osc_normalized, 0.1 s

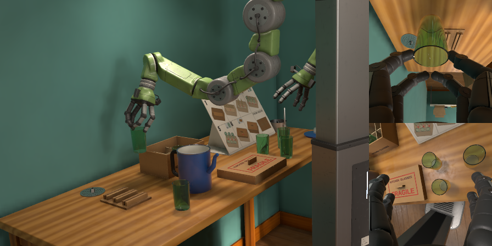R 338 -127 234, 35 43 -83, 19 -90 -39, 126, tips 18 -74 147, 18 74 147, -18 74 147, -18 -74 147. L 435 537 229, -15 45 -88, -95 -32 0, 50, tips 19 33 147, 18 -33 147, -18 -9 141, -18 9 141. Base. Camera -1169 1215 640, 85 -47 -23, -50 -87 -7

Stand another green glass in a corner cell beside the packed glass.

[0.000, 0.000, 0.000, 0.000, 0.000, 0.000, -1.00, 0.000, 0.000, 0.000, 0.000, 0.000, 0.000, 0.000, 0.000, 0.000, 0.000, 0.000, 0.000, 0.019, -0.112, 0.022, 0.000, -0.001, 0.185, 0.44, 0.000, 0.000, 0.000, 0.000, 0.000, 0.000, 0.000, 0.000, 0.000, 0.000, 0.000, 0.000, 0.000, 0.000, 0.000]
